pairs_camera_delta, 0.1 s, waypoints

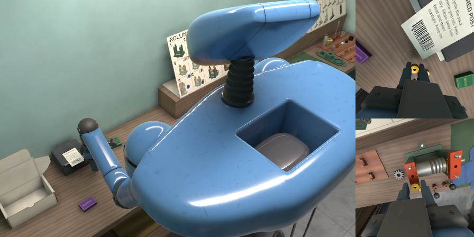R 327 -177 1802, -1 75 67, 81 -39 44, 31. L -345 201 1534, -1 75 67, 6 -66 75, 19. Base. Camera 1224, 1 -74 -67

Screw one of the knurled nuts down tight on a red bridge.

R: position x=+0 y=+1 z=+0 rotation rx=+0.2 ry=-19.0 rz=-17.0 | L: position x=+0 y=+0 z=+0 rotation rx=+0.3 ry=-0.1 rz=+0.2 grip=-19 | base forward=+0 left=+0 turn_left=+0.0
